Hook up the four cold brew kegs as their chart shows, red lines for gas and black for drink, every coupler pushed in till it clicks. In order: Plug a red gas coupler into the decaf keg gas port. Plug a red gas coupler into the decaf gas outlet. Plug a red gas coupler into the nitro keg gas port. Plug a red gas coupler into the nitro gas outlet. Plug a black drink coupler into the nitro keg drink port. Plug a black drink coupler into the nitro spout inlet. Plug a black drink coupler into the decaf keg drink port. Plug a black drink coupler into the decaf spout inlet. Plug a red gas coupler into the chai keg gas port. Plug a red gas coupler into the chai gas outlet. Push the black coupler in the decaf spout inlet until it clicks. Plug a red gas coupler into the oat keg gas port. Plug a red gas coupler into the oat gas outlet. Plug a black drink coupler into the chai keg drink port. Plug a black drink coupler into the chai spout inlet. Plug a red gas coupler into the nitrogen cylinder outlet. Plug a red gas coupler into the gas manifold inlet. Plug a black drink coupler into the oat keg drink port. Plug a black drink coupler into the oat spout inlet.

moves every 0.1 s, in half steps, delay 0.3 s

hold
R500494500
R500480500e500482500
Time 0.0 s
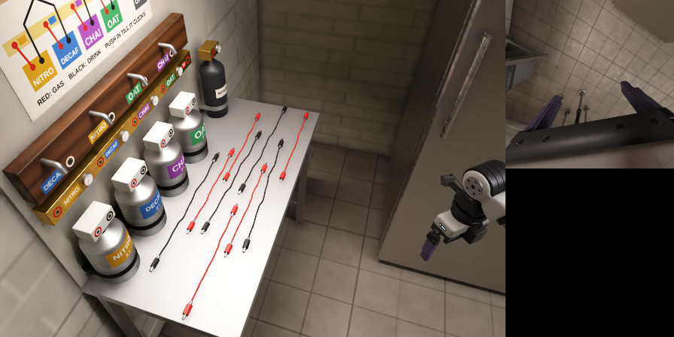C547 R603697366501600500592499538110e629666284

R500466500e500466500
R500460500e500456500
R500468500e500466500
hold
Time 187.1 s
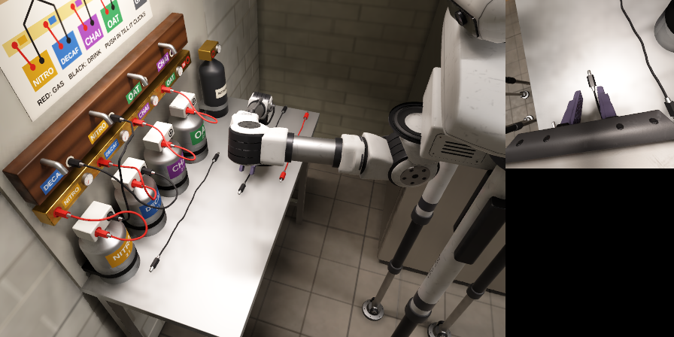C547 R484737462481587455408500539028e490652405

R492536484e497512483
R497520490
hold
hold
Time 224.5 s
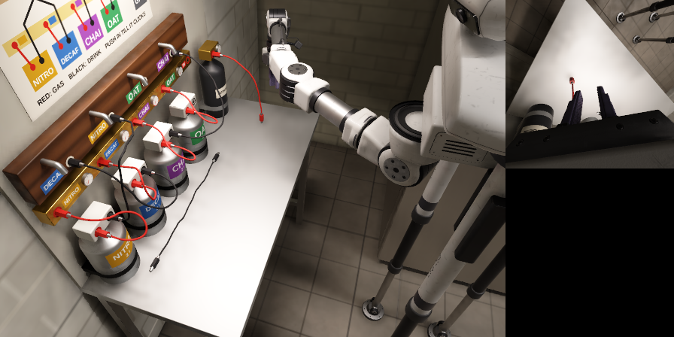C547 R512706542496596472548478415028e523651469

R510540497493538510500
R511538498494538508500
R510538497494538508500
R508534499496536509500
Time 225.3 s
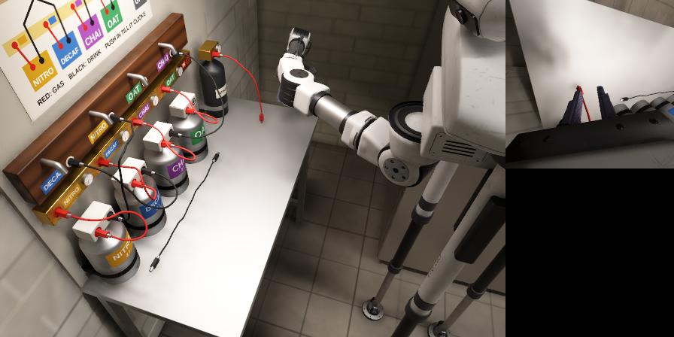C547 R515721541469591473503473404028e523656468

R502500501500500500500
hold
hold
hold
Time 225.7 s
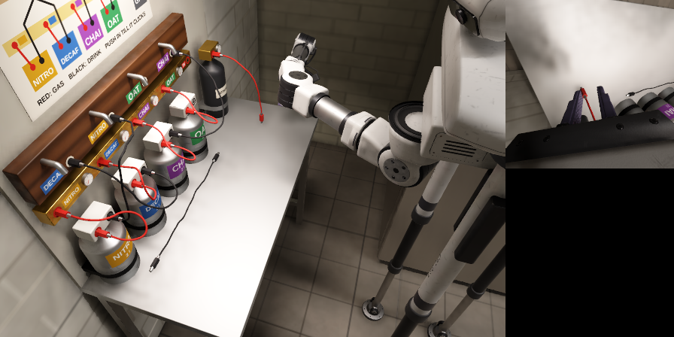C547 R516724541465590475497472404028e522656468

hold
R490510503506500512500
R481520506514500522500e492498494
R475528507518500530500
R473528508519498533500
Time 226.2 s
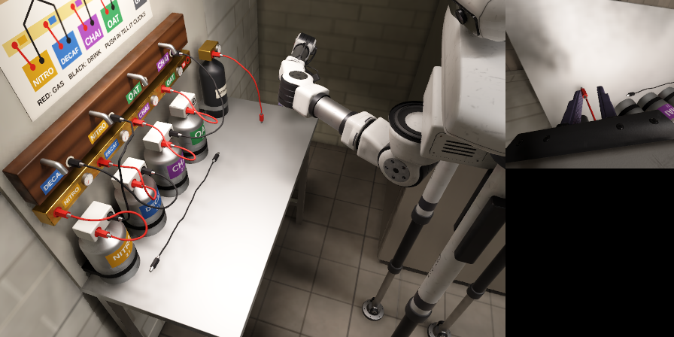C547 R516724542465590475497472404028e522656468

R473528508519496535500
R471530509518496537500
R471530509518496537500e513514509
R471532509517496534500e518516515
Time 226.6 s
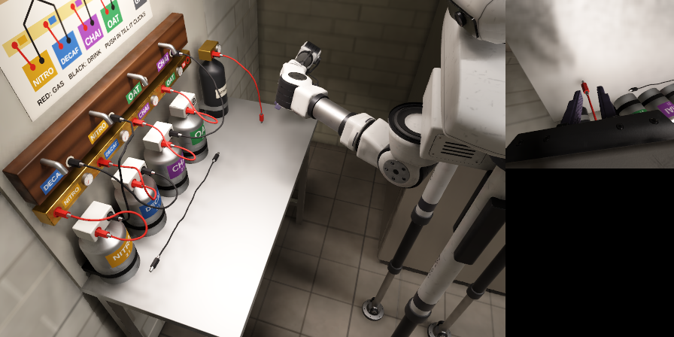C547 R511729543447583485502484401028e521657467

R468532507514496529500
R463536501508496520500
R462532498505498511500
R470528498
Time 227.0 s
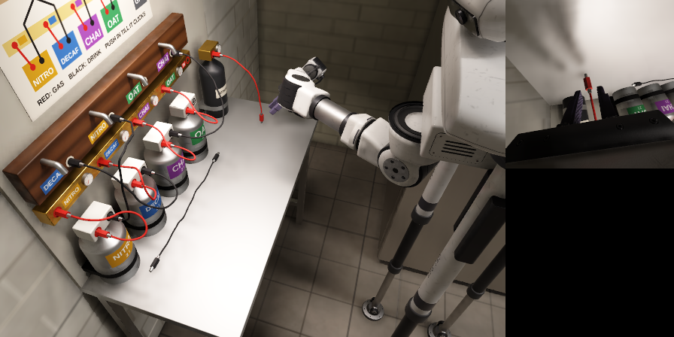C547 R505735545428569492508497400028e524661470

R481514499
hold
hold
R500500500500500500472
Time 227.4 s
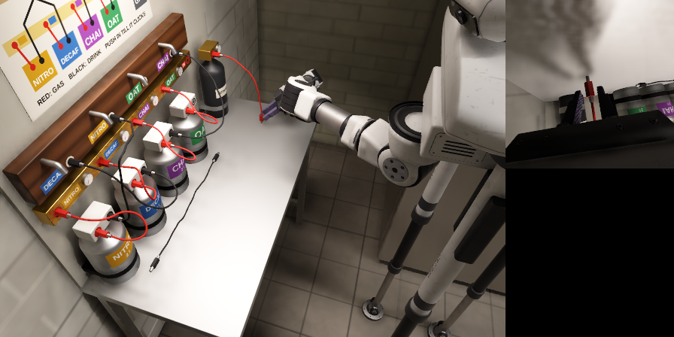C547 R498741544424564493510500400028e525665469

hold
hold
hold
hold
hold
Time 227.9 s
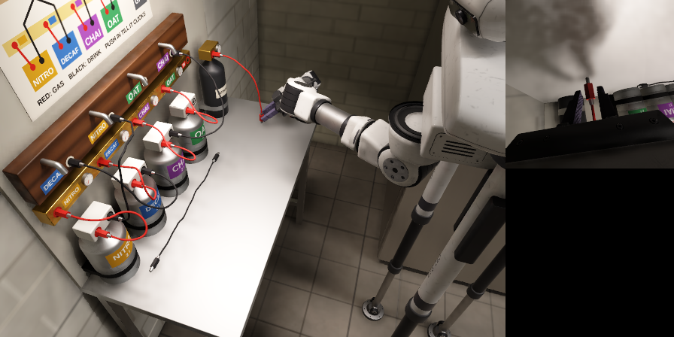C547 R498742544424564493510500400015e525665469

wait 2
R510474500501492496500
R519448501501484491500
R519430501503474485500
R513430499503468482500e510470510
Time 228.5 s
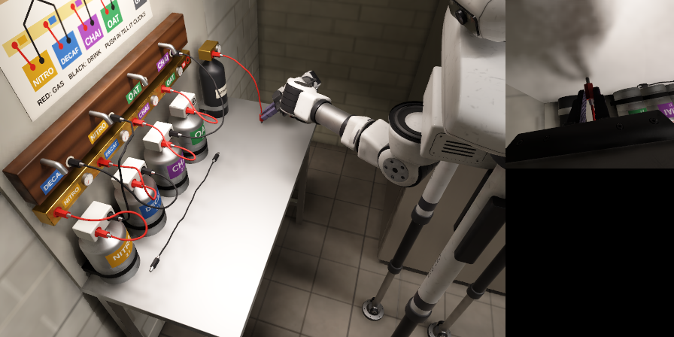C547 R498741544424565492511500401015e525665469

R504436498504466481500e510472510
R498444496505466482500e508476506
R492450494508464481500
R491450496508464481500
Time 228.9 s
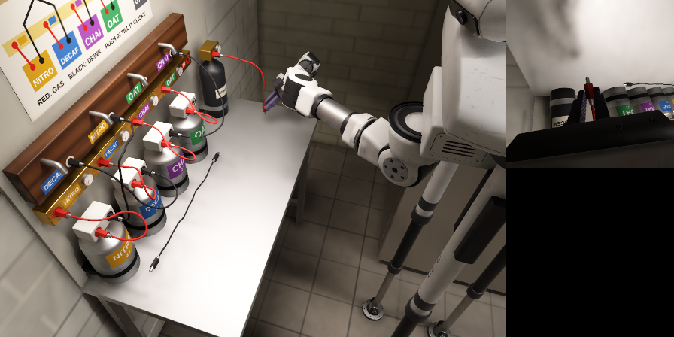C547 R501727544435573479530500405015e526659471

R491452496510464482500
R493452495512466484500
R492450494513466485500
R492448494513466485500
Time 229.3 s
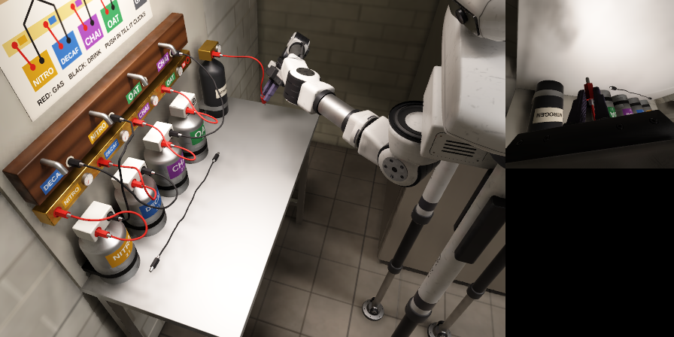C547 R500717544451582470553500415015e527655472

R492450494513464485500
R493452495515464486500
R491452496516464487500
R491450496515466489500
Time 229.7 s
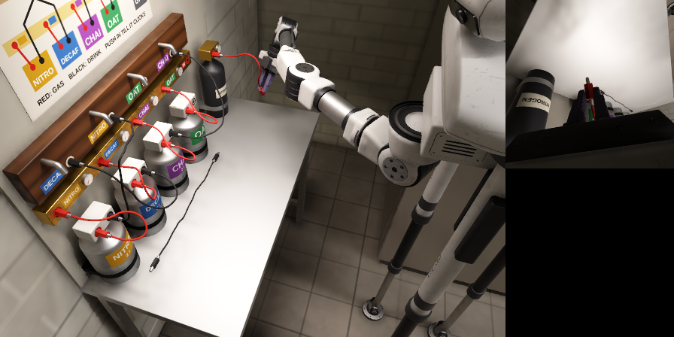C547 R499707543468589468572500430015e527652472

R492450494515466489500e488472486
R493452495517466490500e481470482
R493450495519464491500
R492452497520464492500
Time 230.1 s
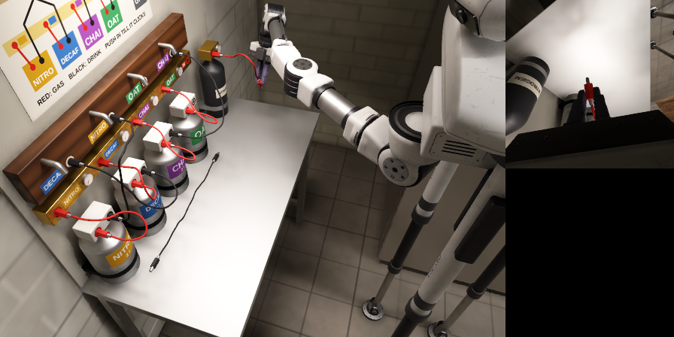C547 R497697542483595472586500450015e525647470

R491452496520466492500
R489454495521466495500
R489456492521464495500
R487460491520464497500
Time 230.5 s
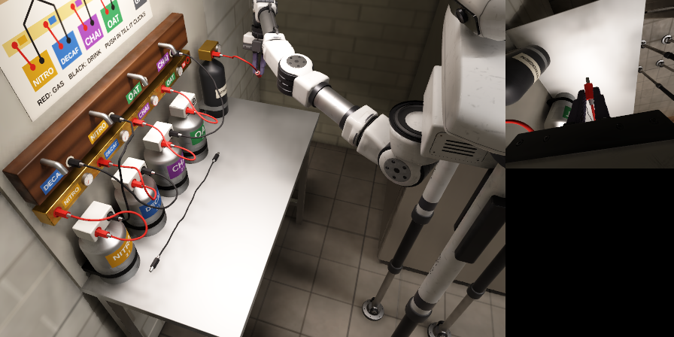C547 R495687541494598482596501472015e519642465

R482464490521466498500
R480470491520466499500e464488450
R475474487522466501500
R472478485520466502500
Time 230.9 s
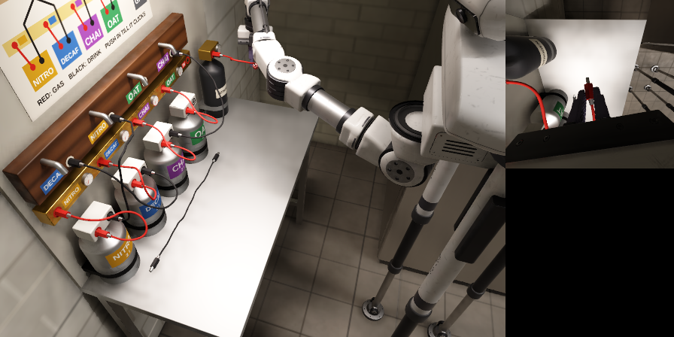C547 R493679539499600496600501497015e512640456

R468482483520466502500
R467486484520466502500
R464492482521464505500
R461494480520464507500
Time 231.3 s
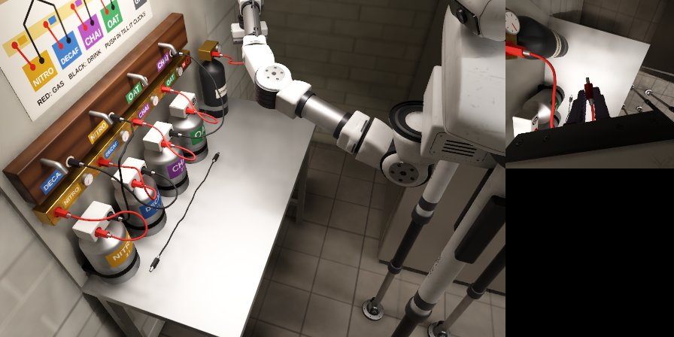C547 R487674537497600509598501521015e504639445

R456498479519466508500
R453500479519466508500e477502452
R454500482518466510500e482500453
R454498482516466512500e486500458
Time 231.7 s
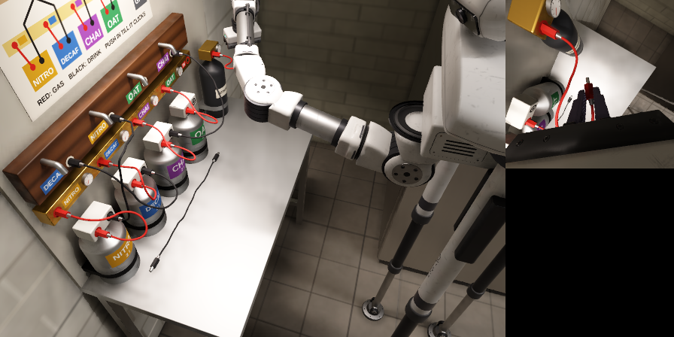C547 R479673533489597521590500544015e498641435

R454498485516466512500e488502465
R455498488515466513500
R453496491516466516500
R453496497515466518500
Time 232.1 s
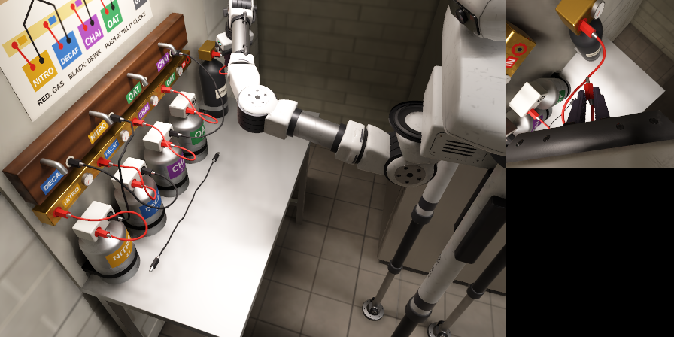C547 R470673529476593528577500564015e495641426

R452496498513464516500
R452496503513464516500
R451494504512466518500e505490513
R452492505509466519500e509486519
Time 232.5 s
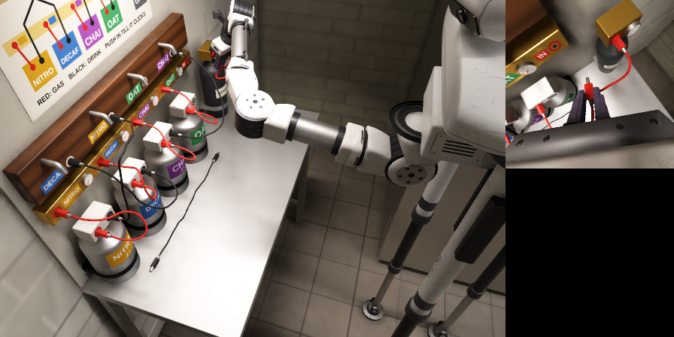C547 R461672528459587529559500581015e494641424

R457492506507470517500
R465494505507474515500
R479498502
R492498501502494504500
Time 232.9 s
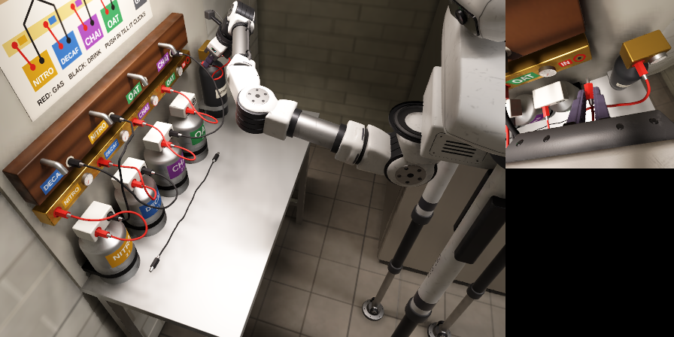C547 R451671529443579523538500592015e496639427

hold
R500500500
hold
hold
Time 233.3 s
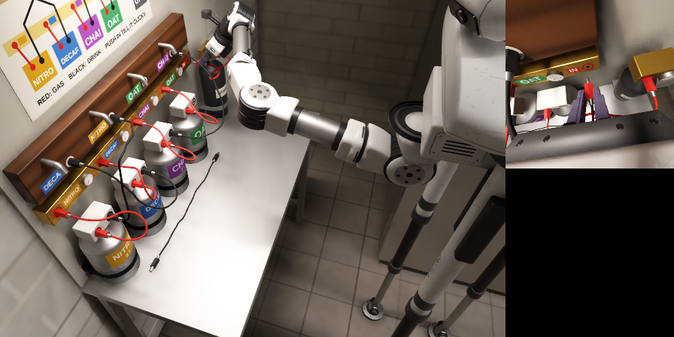C547 R448670529439576521532500595015e496639429

hold
R493500507498498499500
R482498515
R480500515501498498500
R481500509
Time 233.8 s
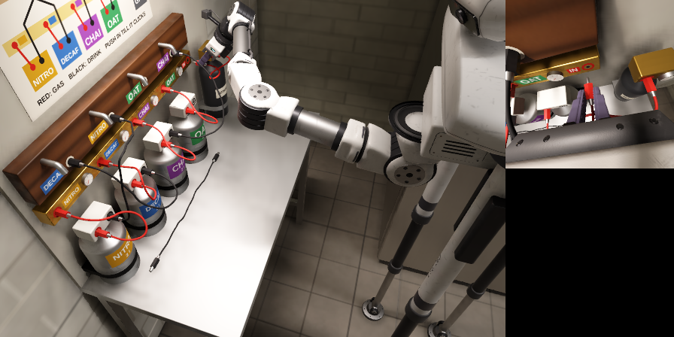C547 R448670530439577520531500595015e497639430

R488500504
hold
hold
hold
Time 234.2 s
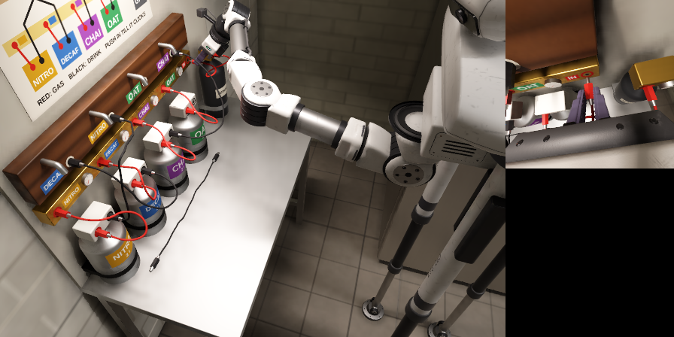C547 R444670532439577520531499595015e498640433

hold
R494498501
R489498505
R483498507
R478500507
R475500507499498502500
